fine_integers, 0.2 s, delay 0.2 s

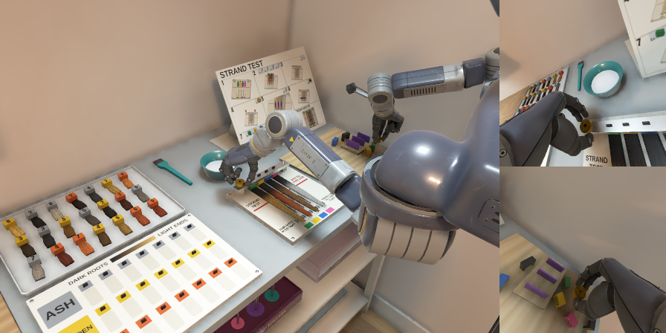R 441 -458 75, 0 0 -100, 3 -100 0, 18, tips 15 29 124, 24 62 125, 6 61 125, -10 40 60, -21 40 54. L 583 26 62, 0 0 -100, -91 -41 0, 29, tips 15 -25 124, 24 -69 125, 6 -69 125, -10 -40 66, -21 -39 60. Base. Camera -43 627 692, 58 -59 -56, -70 -72 3
44079,-45846,7519,31385,452,24,1817,1482,2877,12421,2438,6245,12539,619,6143,12469,-984,4032,5993,-2115,3966,5431,58263,2645,6197,-26375,17067,-90,2932,1525,-2477,12402,2360,-6905,12529,602,-6913,12510,-975,-4011,6606,-2092,-3930,5982,0,0,0

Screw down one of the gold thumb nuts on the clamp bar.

46986,-39649,8823,30116,9033,95,337,1682,4586,11917,2262,5411,12329,587,5518,12192,-984,4132,5693,-2115,4067,5231,58267,2645,6205,-26376,17068,-93,2965,1540,-2463,12402,2358,-6935,12528,600,-6932,12517,-981,-4016,6667,-2066,-3932,5994,-8,3,0
